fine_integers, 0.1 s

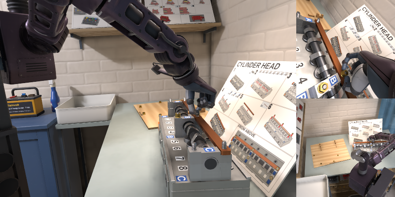R 262 -573 132, 0 0 -100, 94 -34 0, 1, tips 6 29 90, 23 47 91, 6 38 58, -8 34 53, -18 33 47. Base. Camera -214 -808 294, 74 64 -21, 65 -76 -5
26177,-57344,13223,-25653,-18054,27,101,571,2885,8983,2306,4733,9128,564,3759,5814,-804,3435,5264,-1824,3312,4734,0,0,0

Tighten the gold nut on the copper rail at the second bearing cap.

26188,-57339,13227,-25654,-18054,24,0,1171,3485,8883,1920,4140,8861,564,3758,5735,-806,3433,5188,-1796,3315,4694,0,1,0
